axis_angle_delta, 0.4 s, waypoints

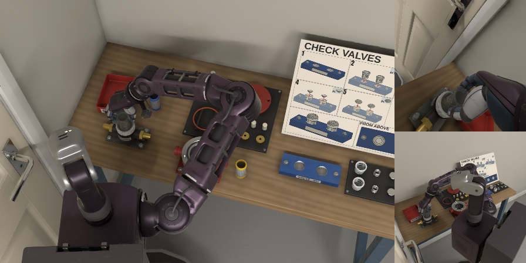R 425 -6 95, 0 0 -100, 7 100 0, 39, tips 14 15 105, 17 67 105, 3 66 105, -11 60 102, -23 61 92. Base. Camera -413 -265 1425, 51 3 -86, -2 -100 -4

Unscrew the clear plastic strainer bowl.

position: 0.0 0.1 0.2; rotation: 0.00 0.01 1.00 47.8; gripper: 2.4; thumb: 0.2 3.1 -1.1; index: 0.0 -2.0 -0.4; middle: 0.1 -1.1 -0.3; ring: 0.0 0.0 0.0; little: 0.0 0.0 0.0
base: 0.0 0.0 0.0
